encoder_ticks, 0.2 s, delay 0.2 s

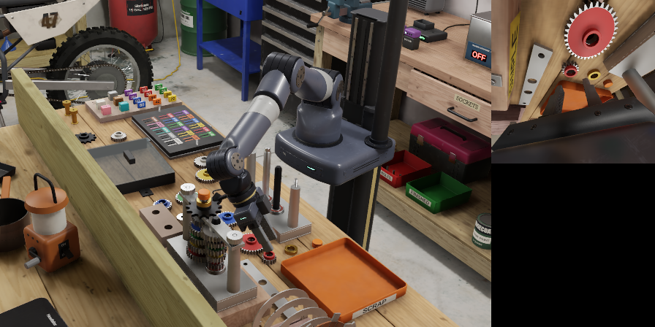R joints -23 69 35 29 84 71, 594 340 60, -29 40 -87, -81 -59 0, 39. Torso joints 514. Base. Camera 1472 1212 959, -59 -65 -49, -75 66 3
1790,2836,2445,2380,3006,2859,39,514,0,0,2048

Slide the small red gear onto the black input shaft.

1790,2861,2444,2380,2989,2843,39,514,0,0,2048
